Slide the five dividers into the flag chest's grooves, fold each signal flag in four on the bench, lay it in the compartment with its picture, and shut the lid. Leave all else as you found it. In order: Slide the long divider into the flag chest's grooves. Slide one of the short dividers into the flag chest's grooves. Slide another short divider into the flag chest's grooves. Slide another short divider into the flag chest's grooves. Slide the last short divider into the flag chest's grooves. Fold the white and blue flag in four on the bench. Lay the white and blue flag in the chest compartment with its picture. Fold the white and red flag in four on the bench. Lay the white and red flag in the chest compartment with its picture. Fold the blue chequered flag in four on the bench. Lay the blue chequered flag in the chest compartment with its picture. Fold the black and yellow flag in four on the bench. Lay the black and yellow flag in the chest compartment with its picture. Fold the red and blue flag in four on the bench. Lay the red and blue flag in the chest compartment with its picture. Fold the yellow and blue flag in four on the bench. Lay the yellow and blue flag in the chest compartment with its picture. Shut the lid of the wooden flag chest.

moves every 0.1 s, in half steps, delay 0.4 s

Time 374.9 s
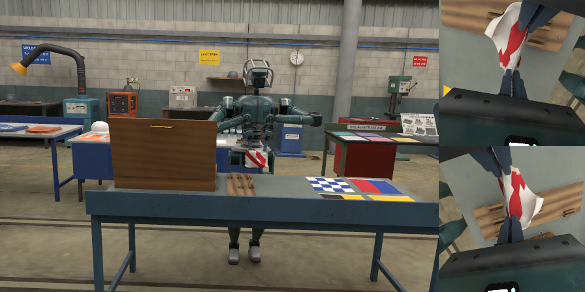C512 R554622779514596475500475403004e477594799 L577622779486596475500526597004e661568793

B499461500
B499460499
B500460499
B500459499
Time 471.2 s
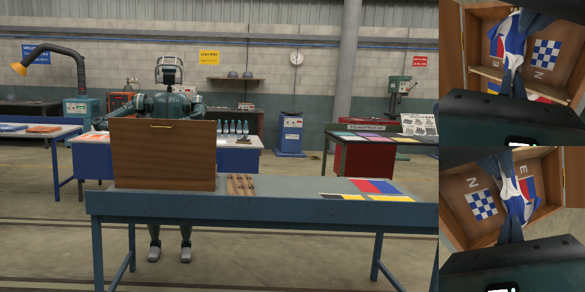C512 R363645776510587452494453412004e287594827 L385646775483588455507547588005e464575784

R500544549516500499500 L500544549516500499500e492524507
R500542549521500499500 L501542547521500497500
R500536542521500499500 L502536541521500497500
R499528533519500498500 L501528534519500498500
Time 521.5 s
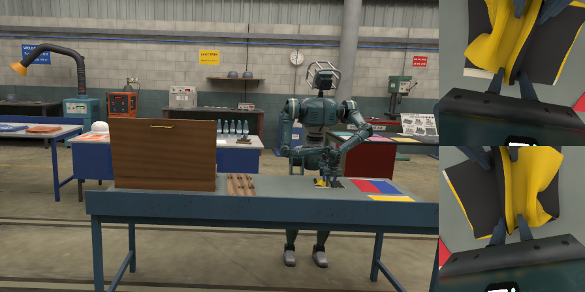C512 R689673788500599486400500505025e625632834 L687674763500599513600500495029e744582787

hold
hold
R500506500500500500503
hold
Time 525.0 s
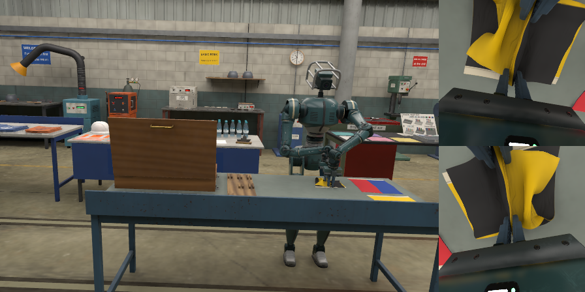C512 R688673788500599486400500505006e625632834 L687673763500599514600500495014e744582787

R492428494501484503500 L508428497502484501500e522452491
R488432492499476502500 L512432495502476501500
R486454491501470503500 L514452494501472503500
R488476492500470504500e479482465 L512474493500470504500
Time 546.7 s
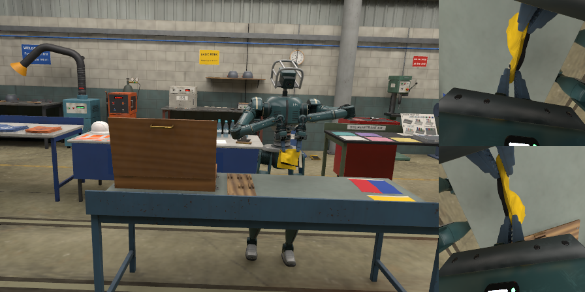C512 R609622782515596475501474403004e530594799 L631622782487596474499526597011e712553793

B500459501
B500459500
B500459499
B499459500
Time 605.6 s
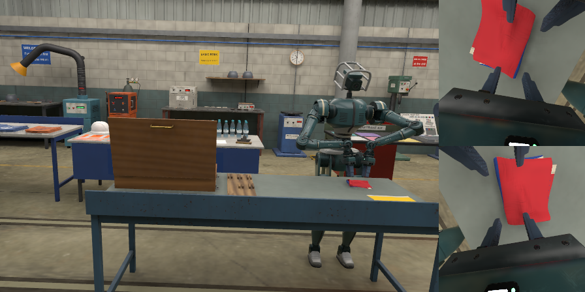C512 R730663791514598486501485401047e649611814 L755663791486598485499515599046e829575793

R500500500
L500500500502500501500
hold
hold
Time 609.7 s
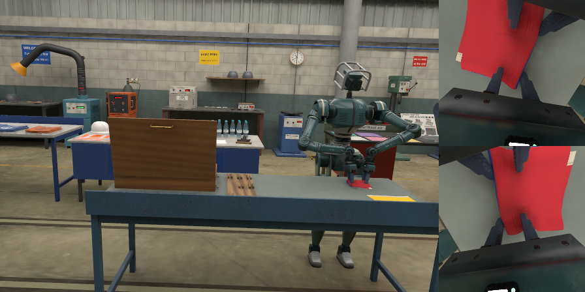C512 R730673788513599492502491400037e652613815 L754674788486599491498509600036e826581793

hold
hold
R499502497503500499485 L500502496500500500490
R500504491 L499502488500500500490
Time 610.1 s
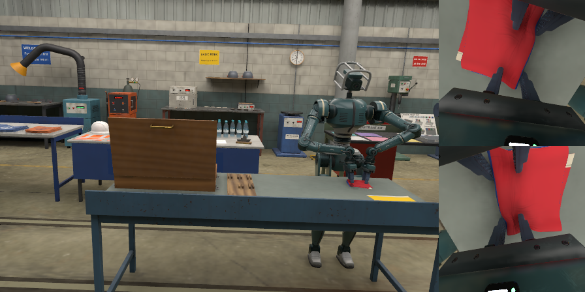C512 R731673788514599491502490400031e652613815 L754674788486599491498509600036e826581793

R500502487500500500500 L499502488500502500490
R499502493
R497504496500500500497 L501504498500500500497
hold
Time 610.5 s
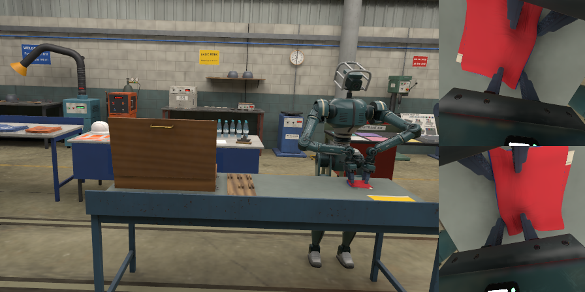C512 R731673788514599492502491400035e652613815 L754674788486599491498509600030e826581793

hold
hold
hold
R498504495500500500491 L502504496501500498491
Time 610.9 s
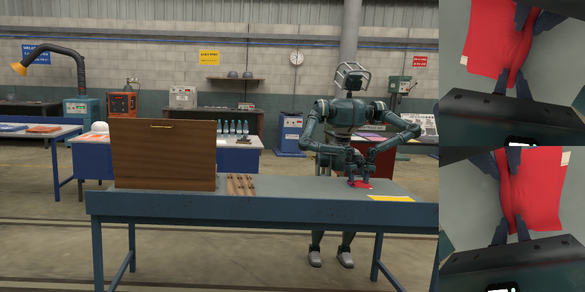C512 R731673786514599492502491400019e652613815 L754674786486599491499509600018e826581793

R499504488500500500491 L501504489501500498491
R497504488499502502494 L501504489503500499494
R497504492499502502494 L501504494500500500494
L502504496500498500494
R496510498502500501500 L503504499501498498495
L503504499501500498495
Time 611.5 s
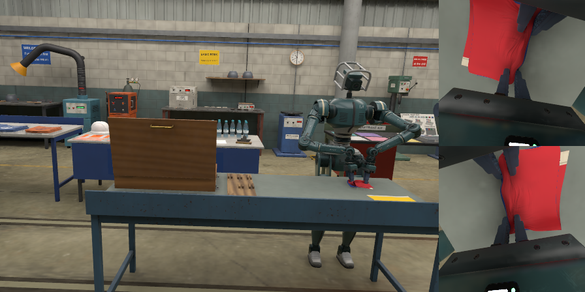C512 R731673785514599491502491400012e652613814 L754674785486599491499509600012e825581793

L503504499500500500495
hold
hold
R495498497 L501492498501500498506
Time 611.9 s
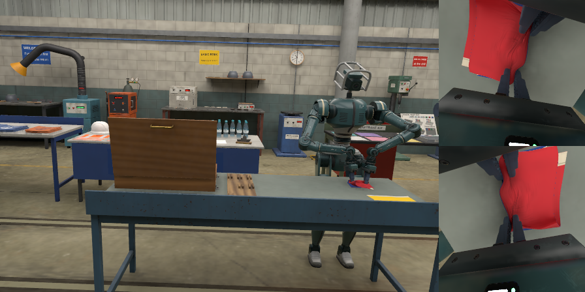C512 R731672784514599491502491400007e653613814 L754674784486599491498509600010e825581793

R495486496 L502480496
R496472494 L501464494501500498506
R499456493499502502497 L500450496500502500500
R499440488 L497436492
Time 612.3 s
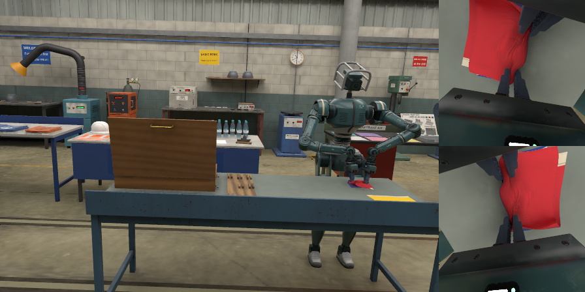C512 R731672784514599491502491400007e652612814 L754674784486599491499509600011e826580793

R496428485500502500500 L494428486
R490428480497500501506 L490426480498500499500e502450492
R486428473495500502500 L485426475496500500500e497450492
R484428468493500501500 L485426471494500499500e496452494
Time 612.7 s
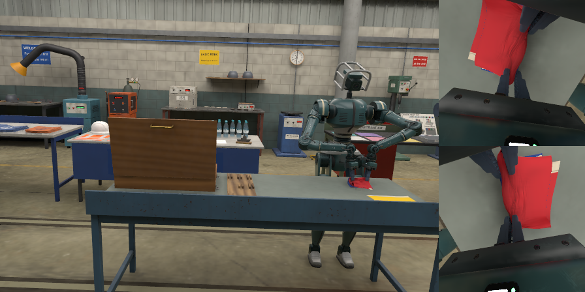C512 R731667783514599491501491400004e652611812 L754666783487599491499509600012e827576792

R486430464494498499500 L485430466494500499500
R491434455493498501500 L490434457491498500500
R494440448491500500500 L495440451491498500500
R499440444489500499500 L499440444489500499500
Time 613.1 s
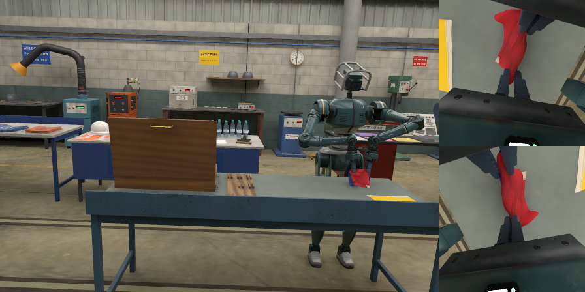C512 R729649778513598488500488401004e650604807 L751648778486598489499511599012e828564791

R500444445488500501500 L499444444489500499500
R500452449490500502500 L499450448491500500500
R501460456493500501500 L499458457491500500500
R500470469494500499500 L500470469493500501500
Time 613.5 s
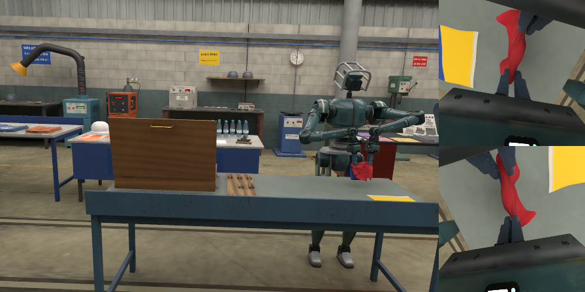C512 R727636769513598483501483401004e650598803 L750636770487598483499517599012e827558790

R500478478 L500478478496500500500
R499490488
L499498497
R500500500
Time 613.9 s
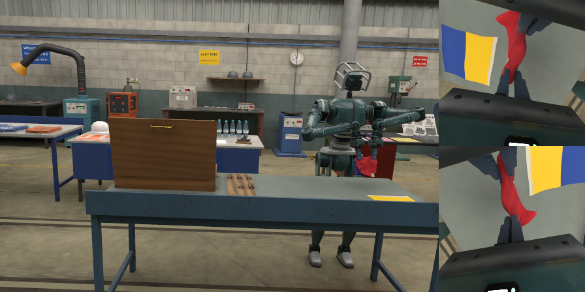C512 R727625759513596477501477403004e653593798 L750625759487596477499523597012e827553790

L500500500
hold
hold
hold
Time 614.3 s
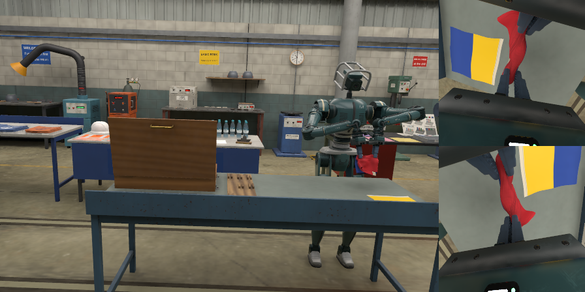C512 R727622756514596475501475403004e653591797 L750622756487596475499525597012e827552790

hold
hold
hold
hold
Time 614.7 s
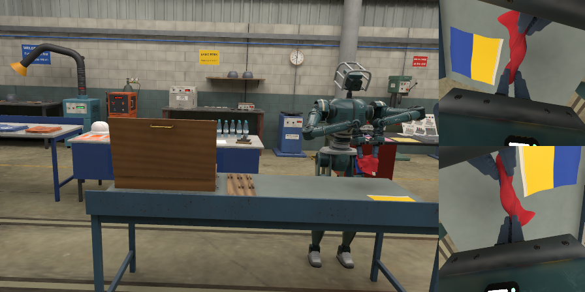C512 R727622756514596475501475403004e653591797 L750622756487596475499525597012e827552790

B500499500
B500498500
B500497500
B500496500
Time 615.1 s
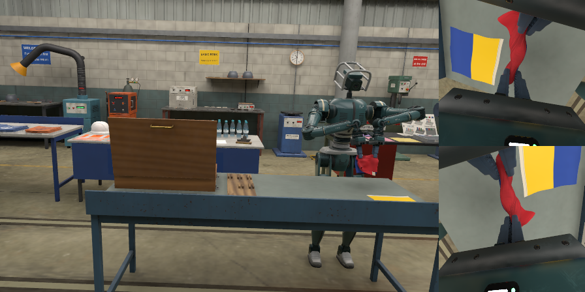C512 R727622756514596475501475403004e653591797 L750622756487596475499525597012e827552790

B500495500
B500493500
B500492500
B500491500
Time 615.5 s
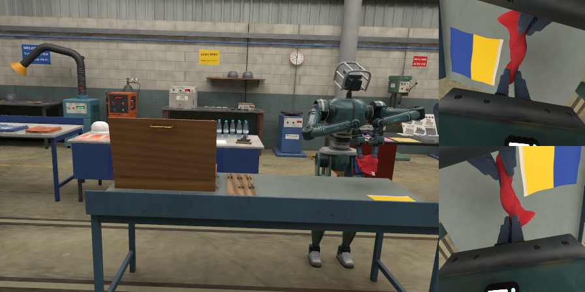C512 R726622756514596475501475403004e652591797 L749622756487596475499525597012e826552790

B500490500
B500489500
B500488500
B500487500
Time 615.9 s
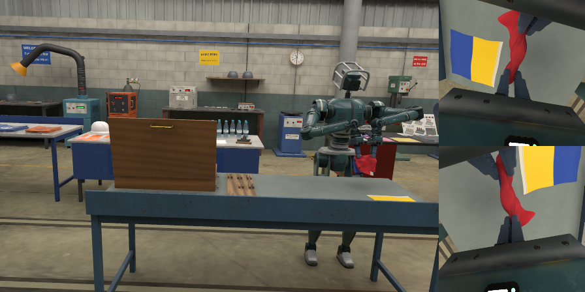C512 R724622756514596475501475403004e650591797 L746622756487596475499525597012e823552790

B500486500
B500485500
B500484500
B500483500
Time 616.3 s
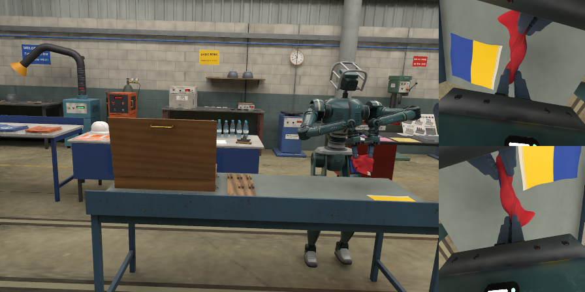C512 R719622756514596475501475403004e645591797 L741622756487596475499525597012e818552790

B500482500
B500481500
B500480500
B500479500
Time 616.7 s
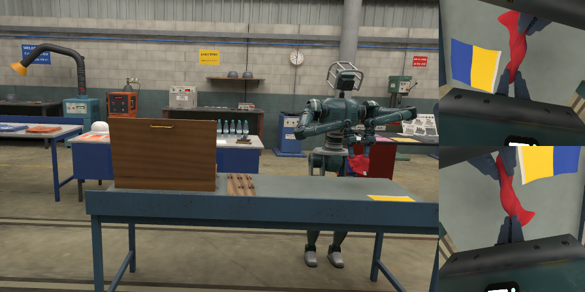C512 R712622756514596475501475403004e639591797 L735622756487596475499525597012e812552790

B500477500
B500477500
B500476500
B500475500
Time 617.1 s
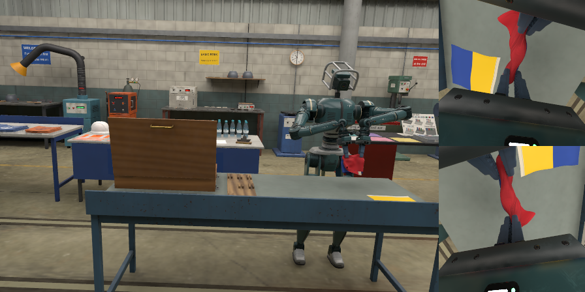C512 R704622755514596475501475403004e630591797 L727622756487596475499525597012e804552790

B500474500
B500473500
B500472500
B500471500
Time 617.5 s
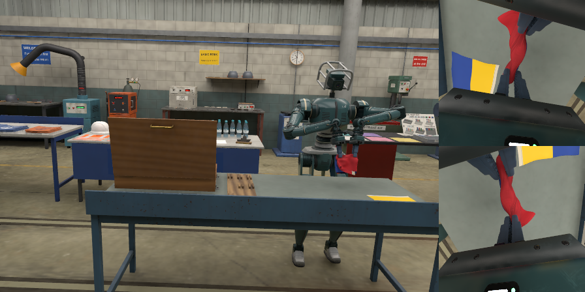C512 R693622755514596475501475403004e617591797 L715622756487596475499525597012e791552790

B500471499
B500470499
B500469500
B500468500
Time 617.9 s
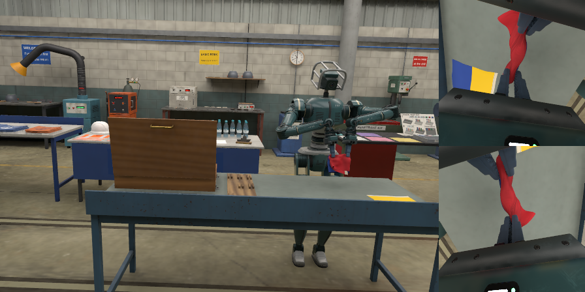C512 R682622755514596475501475403004e609591797 L705622756487596475499525597012e782552790

B500468500
B500467500
B500466500
B500466500
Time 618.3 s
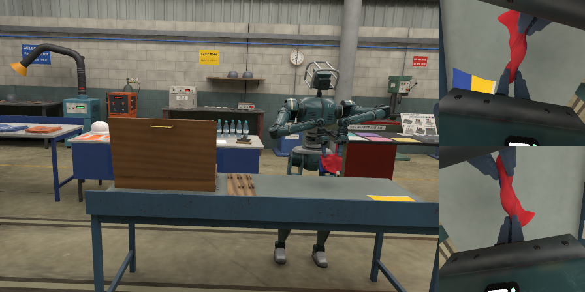C512 R667622755514596475501475403004e592591797 L690622756487596475499525597012e765552790

B500466500
B500465500
B500464500
B500463500
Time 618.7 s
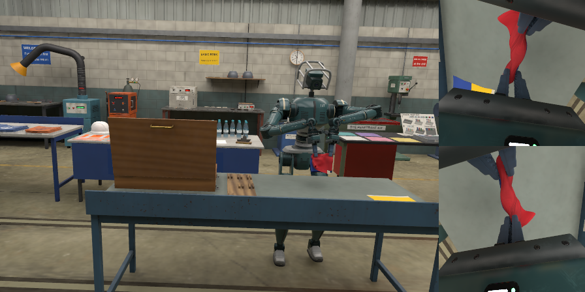C512 R655622755514596475501475403004e581591797 L677622755487596475499525597012e754552790

B500463500
B500462500
B500462500
B500461500
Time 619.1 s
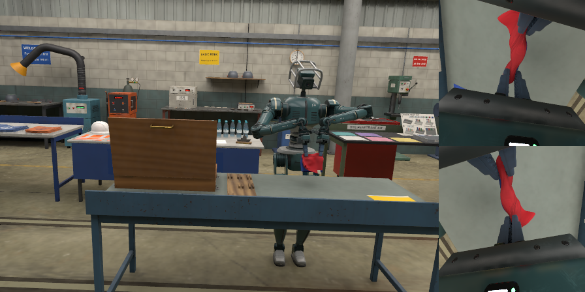C512 R639622755514596475501475403004e565591797 L662622755487596475499525597012e739552790

B500461500
B500461500
B500460500
B500460500
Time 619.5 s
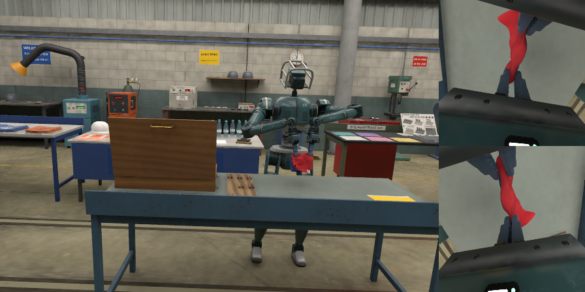C512 R623622755514596475501475403004e549591796 L645622755487596475499525597012e722552789

B500460500
B500459500
B500459500
B500459499
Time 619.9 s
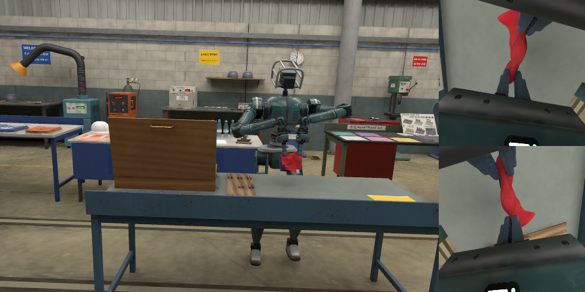C512 R603622755514596475501475403004e527591796 L626622755487596475499525597012e701552789

B500459499
B500459500
B500459500
B500459500
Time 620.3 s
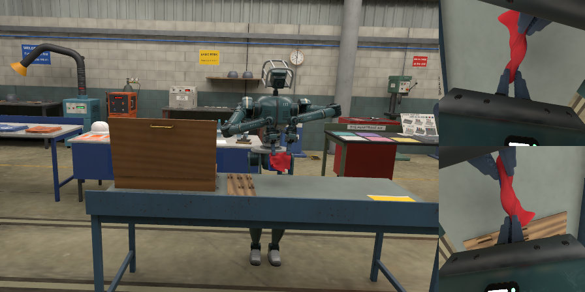C512 R588622755514596475501475403004e514591796 L610622755487596475499525597012e687552789

B501458500
B501458500
B500458500
B499458500
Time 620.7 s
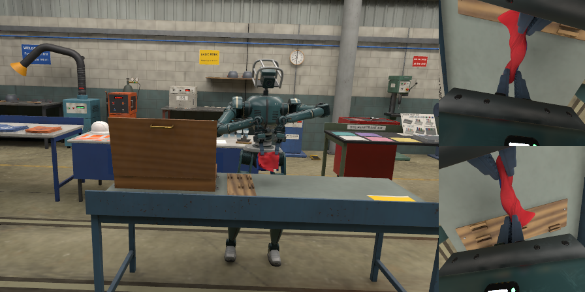C512 R569622754514596475501475403004e496591796 L592622755487596475499525597012e669552789

B500459500
B500459500
B500459500
B500459500
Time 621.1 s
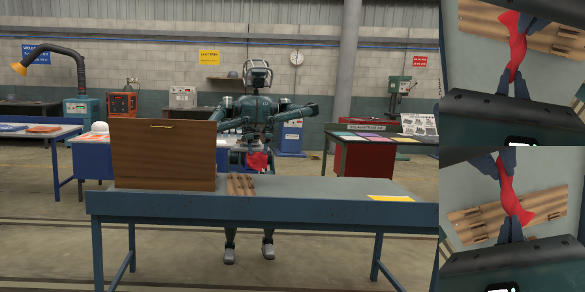C512 R551622754514596475501475403004e477591796 L574622754487596475499525597012e651552789

B500460500
B500459500
B500459500
B500460500
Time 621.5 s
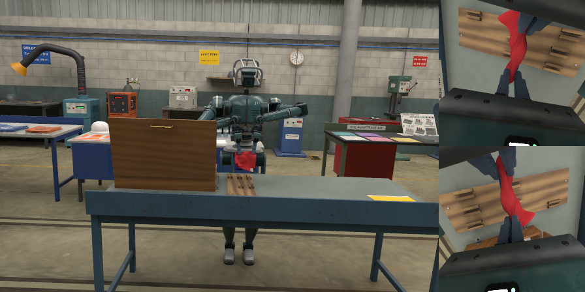C512 R531622754514596475501475403004e455591796 L553622754487596475499525597012e628552789

B500460500
B500461500
B500462500
B500462499
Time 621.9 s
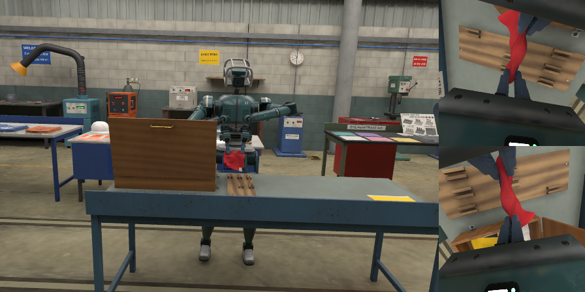C512 R515622754514596475501475403004e441591796 L538622754487596475499525597012e615552788

B500461499
B500462500
B500463500
B500463500
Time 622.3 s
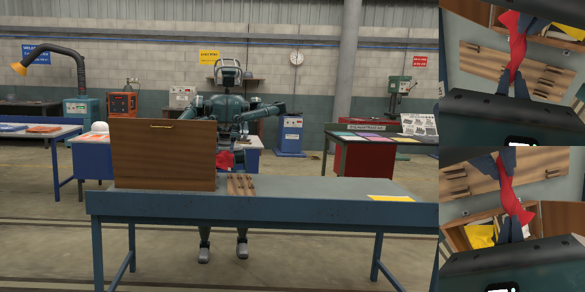C512 R498622754514596475501475403004e424591796 L520622754487596475499525597012e598552788

B500464500
B500464500
B500465500
B500466500
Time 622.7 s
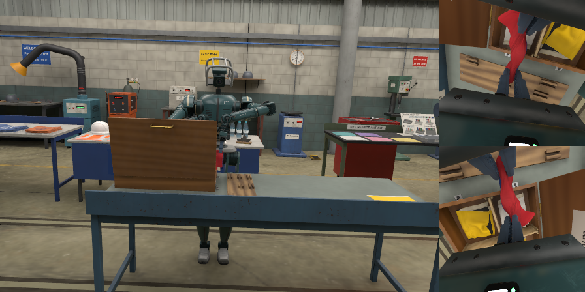C512 R481622754514596475501475403004e407591796 L504622754487596475499525597012e581552788

B500466500
B500467500
B500468500
B500469500
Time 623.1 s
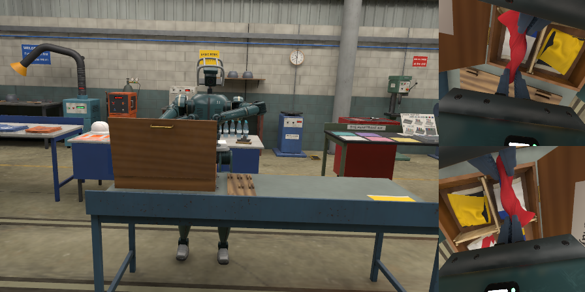C512 R465622754514596475501475403004e392591796 L488622754487596475499525597012e565552788

B500470500
B500470500
B500471500
B500471500
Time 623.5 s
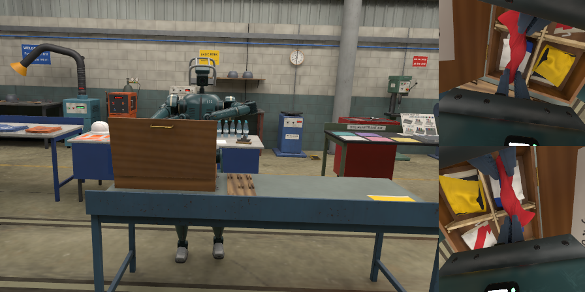C512 R451622754514596475501475403004e377591795 L473622754487596475499525597012e551552788

B500473500
B500473500
B500474500
B500475500
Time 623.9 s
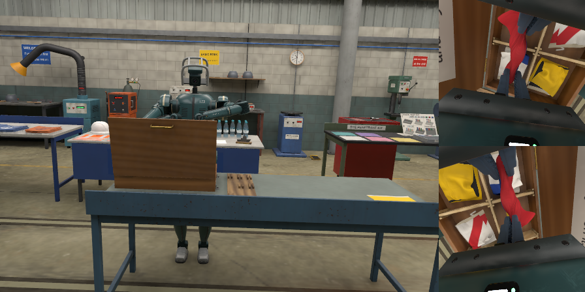C512 R438622754514596475501475403004e364591795 L460622754487596475499525597012e537552788

B501476500
B501477500
B500478500
B499479500
